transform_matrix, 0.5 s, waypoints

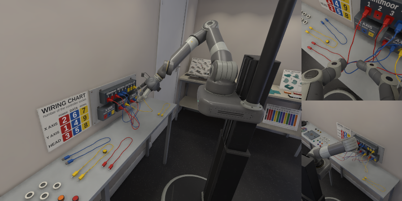R 533 -32 1092, 59 28 -76, 33 -94 -9, 21, tips 0 -23 176, 30 125 157, 0 21 178, -30 123 158. Base. Camera 250 907 1523, 19 -89 -41, -97 -23 6
matrix: 0.739 0.330 0.587 0.533 0.195 -0.939 0.283 -0.032 0.645 -0.095 -0.758 1.092; gripper: 0.021; thumb: 0.000 -0.023 0.176; index: 0.030 0.125 0.157; middle: 0.000 0.021 0.178; ring: -0.030 0.123 0.158
base: 0.000 0.000 0.000

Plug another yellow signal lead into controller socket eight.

matrix: 0.719 0.627 0.301 0.461 0.539 -0.776 0.328 -0.193 0.439 -0.073 -0.896 1.073; middle: 0.000 0.020 0.178; ring: -0.030 0.126 0.155
